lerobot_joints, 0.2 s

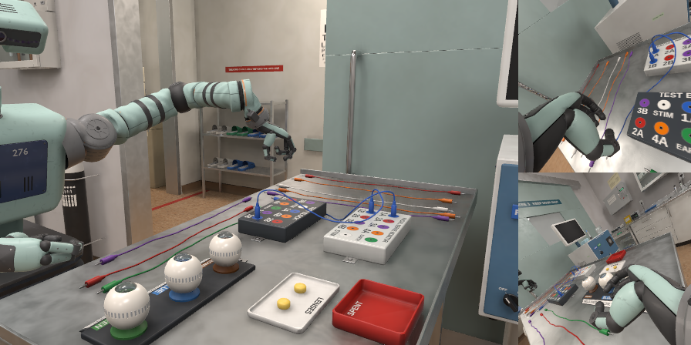R joints 49 71 -37 121 -77 21 -134, 492 -84 970, -21 95 -21, 98 21 -5, 10, tips 15 23 91, 15 55 91, 5 37 62. L joints 49 109 -29 106 101 -94 110, 499 515 992, 6 -4 -100, -55 -83 -1, 11, tips 15 -23 90, 15 -56 92, 5 -37 63. Torso joints 156. Base. Camera 1029 -399 1194, -53 82 -21, 84 54 0
{"right_j1.pos": 48.7, "right_j2.pos": 70.7, "right_j3.pos": -37.1, "right_j4.pos": 120.6, "right_j5.pos": -76.6, "right_j6.pos": 20.9, "right_j7.pos": -133.5, "right_grip.pos": 13, "right_thumb_x.pos": 14.5, "right_thumb_y.pos": 23.0, "right_thumb_z.pos": 90.6, "right_index_x.pos": 14.9, "right_index_y.pos": 55.3, "right_index_z.pos": 91.1, "right_middle_x.pos": 5.2, "right_middle_y.pos": 36.7, "right_middle_z.pos": 62.1, "left_j1.pos": 49.1, "left_j2.pos": 109.0, "left_j3.pos": -29.1, "left_j4.pos": 106.4, "left_j5.pos": 101.2, "left_j6.pos": -94.3, "left_j7.pos": 110.2, "left_grip.pos": 13, "left_thumb_x.pos": 14.7, "left_thumb_y.pos": -23.2, "left_thumb_z.pos": 90.0, "left_index_x.pos": 14.7, "left_index_y.pos": -55.8, "left_index_z.pos": 91.6, "left_middle_x.pos": 5.3, "left_middle_y.pos": -36.9, "left_middle_z.pos": 62.6, "t1.pos": 155.5, "forward.pos": 0.0, "left.pos": 0.0, "turn_left.pos": 0.0}

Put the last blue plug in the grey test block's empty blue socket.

{"right_j1.pos": 48.7, "right_j2.pos": 70.7, "right_j3.pos": -37.1, "right_j4.pos": 120.6, "right_j5.pos": -76.6, "right_j6.pos": 21.0, "right_j7.pos": -133.6, "right_grip.pos": 13, "right_thumb_x.pos": 14.6, "right_thumb_y.pos": 22.7, "right_thumb_z.pos": 90.6, "right_index_x.pos": 14.9, "right_index_y.pos": 55.3, "right_index_z.pos": 91.0, "right_middle_x.pos": 5.2, "right_middle_y.pos": 36.8, "right_middle_z.pos": 61.4, "left_j1.pos": 52.8, "left_j2.pos": 103.4, "left_j3.pos": -29.8, "left_j4.pos": 103.0, "left_j5.pos": 104.6, "left_j6.pos": -112.2, "left_j7.pos": 117.0, "left_grip.pos": 14, "left_thumb_x.pos": 14.6, "left_thumb_y.pos": -23.1, "left_thumb_z.pos": 90.0, "left_index_x.pos": 14.8, "left_index_y.pos": -55.5, "left_index_z.pos": 91.6, "left_middle_x.pos": 5.4, "left_middle_y.pos": -37.2, "left_middle_z.pos": 61.9, "t1.pos": 155.5, "forward.pos": 0.0, "left.pos": 0.1, "turn_left.pos": 0.0}
